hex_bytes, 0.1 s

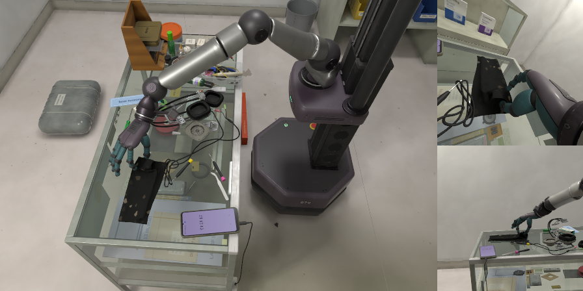R -252 854 550, -1 95 -31, -60 -26 -76, 56, tips 22 26 125, 21 70 125, 4 123 122, -14 121 116, -35 111 98. Camera 1631, 0 81 58, 100 0 0

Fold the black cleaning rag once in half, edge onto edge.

8008008008008008006A9800800800800800800800800800800800800800800800
